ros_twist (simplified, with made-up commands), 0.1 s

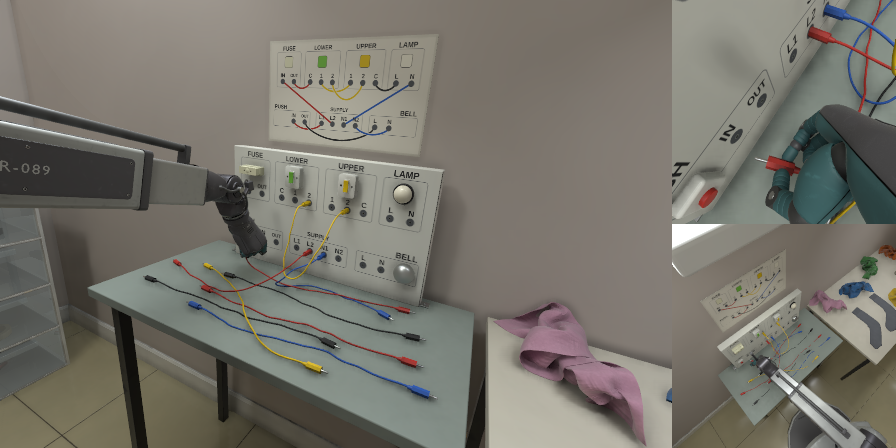R 681 304 843, 18 70 -69, 46 -69 -56, 0, tips 18 36 105, 19 59 104, 7 33 73, -8 30 67, -17 31 59. Base. Camera 239 -446 1191, 70 65 -29, 70 -71 8

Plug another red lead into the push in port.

twist: {linear: {x: 0.025, y: 0.021, z: 0.014}, angular: {x: 0.20, y: 0.18, z: -0.57}}
gripper: {position: 0.000}
thumb: {thumb_x: 0.000, thumb_y: 0.000, thumb_z: 0.000}
index: {index_x: 0.000, index_y: 0.000, index_z: 0.000}
middle: {middle_x: 0.000, middle_y: 0.000, middle_z: 0.000}
ring: {ring_x: 0.000, ring_y: 0.000, ring_z: 0.000}
little: {little_x: 0.000, little_y: 0.000, little_z: 0.000}
cmd_vel: {linear: {x: 0.000, y: 0.000}, angular: {z: 0.00}}
